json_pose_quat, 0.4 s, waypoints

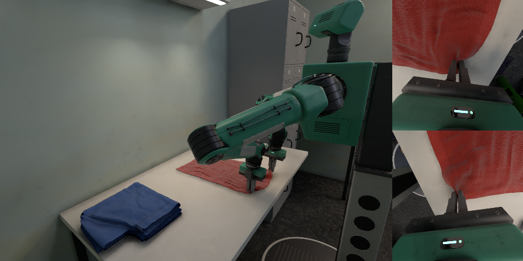R 281 -21 33, 7 0 -100, 100 -6 7, 4. L 310 199 16, 5 0 -100, -100 5 -5, 8. Base. Camera 0 1029 572, 57 -77 -29, -81 -58 -4
{"right": {"position": [0.281, -0.021, 0.033], "rotation": [0.024, 0.726, 0.686, 0.025], "gripper": 0.004}, "left": {"position": [0.310, 0.199, 0.016], "rotation": [0.017, -0.687, 0.726, -0.019], "gripper": 0.008}, "base": [0.000, 0.000, 0.000]}

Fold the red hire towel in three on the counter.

{"right": {"position": [0.283, -0.021, 0.035], "rotation": [0.025, 0.726, 0.686, 0.026], "gripper": 0.001}, "left": {"position": [0.313, 0.200, 0.020], "rotation": [0.019, -0.686, 0.727, -0.020]}, "base": [0.000, 0.000, -0.001]}
